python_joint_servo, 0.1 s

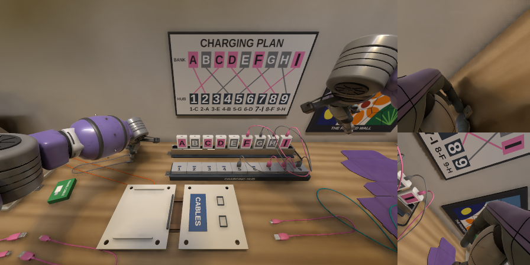R joints 155 62 -110 113 52 -99 48, 532 -391 251, -8 -60 -80, 96 -27 11, 14, tips 15 26 124, 15 67 125, 6 43 74, -10 40 66. L joints 117 30 -105 59 50 -67 58, 697 309 -3, -13 35 -93, -94 -34 0, 4, tips 17 -34 106, 18 -60 107, 6 -44 66, -10 -41 57. Torso joints 340. Base. Head 0 33. Camera 199 0 440, 84 0 -54, 0 -100 0
right.servo_j([2.697, 1.077, -1.926, 1.966, 0.904, -1.733, 0.830])
right.gripper.move(0.014)
right.move_thumb(0.015, 0.026, 0.124)
right.move_index(0.015, 0.067, 0.125)
right.move_middle(0.006, 0.043, 0.074)
right.move_ring(-0.010, 0.040, 0.066)
left.servo_j([2.038, 0.524, -1.828, 1.025, 0.874, -1.171, 1.005])
left.gripper.move(0.004)
left.move_thumb(0.017, -0.034, 0.106)
left.move_index(0.018, -0.060, 0.107)
left.move_middle(0.006, -0.044, 0.066)
left.move_ring(-0.010, -0.041, 0.057)
torso.move(0.340)
base.move(0.000, 0.000, 0.000)
head.move(-0.001, 0.571)

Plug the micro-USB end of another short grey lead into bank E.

right.servo_j([2.698, 1.078, -1.926, 1.967, 0.904, -1.734, 0.830])
right.move_thumb(0.014, 0.026, 0.124)
right.move_index(0.015, 0.068, 0.125)
right.move_middle(0.006, 0.044, 0.074)
left.servo_j([2.059, 0.538, -1.819, 1.055, 0.881, -1.199, 0.995])
left.gripper.move(0.000)
left.move_thumb(0.018, -0.042, 0.102)
left.move_index(0.019, -0.053, 0.104)
left.move_middle(0.006, -0.044, 0.063)
left.move_ring(-0.010, -0.042, 0.057)
